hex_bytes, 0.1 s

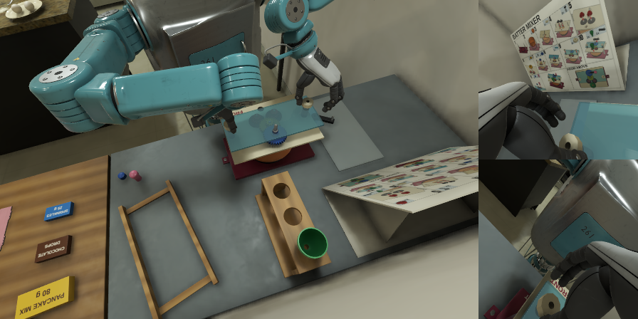R -68 428 365, 1 100 0, -36 0 93, 50, tips 10 12 124, 24 77 125, 6 77 125. L 163 427 407, 0 100 -1, -92 0 40, 51, tips 22 -11 125, 24 -77 125, 7 -77 125. Base. Camera 603, -7 87 49, 100 8 0

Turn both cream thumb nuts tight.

81C8518038008008009BC8128098028008008008008008007D47BA8028008008007E07DC7FB800800800800800800800800800800
